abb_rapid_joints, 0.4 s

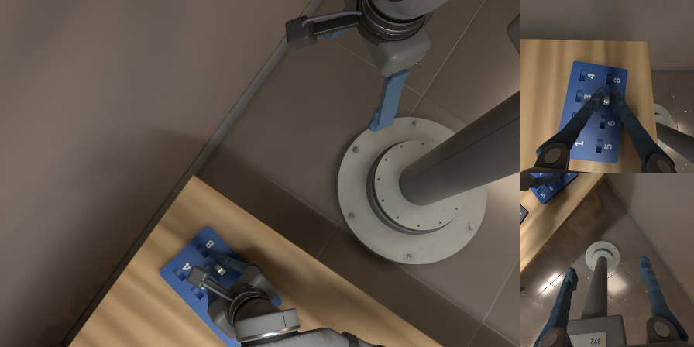R joints 110 41 -80 119 -111 128 -143, 391 -141 304, 0 0 -100, 0 -100 0, 124. L joints 65 18 -64 68 -129 82 -51, 679 7 34, 19 -46 -87, -93 -37 0, 9. Camera 604 33 890, -7 -17 -98, -92 40 0
T_ROB_R: MoveAbsJ [109.5,40.7,-79.9,118.8,-111.0,127.7,-143.3], vmax, fine, tool0;
T_ROB_R: g_MoveTo 124.0;
T_ROB_L: MoveAbsJ [65.4,18.0,-64.4,67.7,-128.6,81.9,-50.6], vmax, fine, tool0;
T_ROB_L: g_MoveTo 8.7;

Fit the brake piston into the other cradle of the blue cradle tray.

T_ROB_L: MoveAbsJ [65.2,18.0,-64.4,67.5,-128.6,81.6,-50.6], vmax, fine, tool0;
T_ROB_L: g_MoveTo 19.8;
